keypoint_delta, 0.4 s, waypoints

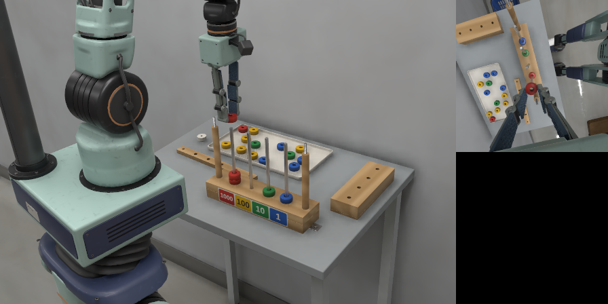R -36 542 1170, 0 100 0, -62 0 -78, 28. Base. Camera 781, -3 49 87, 100 7 0

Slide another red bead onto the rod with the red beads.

R499585499497500495504500503 B500500500
